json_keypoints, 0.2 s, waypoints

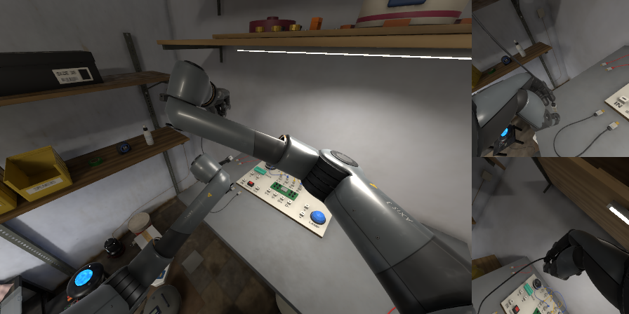R 658 57 1262, 35 -16 -92, 89 -25 38, 0, tips 17 39 124, 24 57 125, 6 47 123, -14 43 56. L 628 111 991, 20 -19 -96, -77 -64 -3, 28, tips 17 -24 123, 26 -69 125, 6 -69 125, -13 -41 67. Base. Head 0 36. Camera 138 0 1470, 81 0 -59, 0 -100 0
{"right": {"points": [615.8, 76.2, 1373.0, 649.3, 59.4, 1258.5, 667.1, 54.4, 1266.2], "thumb": [16.8, 39.3, 123.8], "index": [24.3, 56.5, 125.2], "middle": [5.6, 46.6, 123.0], "ring": [-13.6, 43.2, 56.1]}, "left": {"points": [604.0, 133.9, 1106.7, 609.6, 95.9, 990.5, 646.6, 126.8, 992.2], "thumb": [17.1, -24.4, 123.2], "index": [25.5, -69.0, 124.9], "middle": [5.6, -69.1, 124.5], "ring": [-13.1, -40.6, 66.9]}, "base": [0.0, 0.0, 0.000], "head": [0.002, 0.629]}

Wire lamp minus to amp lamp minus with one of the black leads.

{"right": {"points": [615.8, 76.2, 1373.1, 649.3, 59.4, 1258.6, 667.1, 54.4, 1266.3], "thumb": [19.2, 49.7, 119.7], "index": [23.4, 45.8, 121.3], "middle": [5.6, 44.2, 121.7], "ring": [-13.5, 43.2, 56.0]}, "left": {"points": [603.9, 134.0, 1106.7, 613.1, 99.0, 990.7, 642.9, 123.8, 992.0], "thumb": [17.1, -28.5, 123.2], "index": [24.5, -63.1, 124.9], "middle": [5.6, -64.0, 124.5], "ring": [-13.2, -40.7, 67.0]}, "base": [-0.1, 0.0, 0.000]}
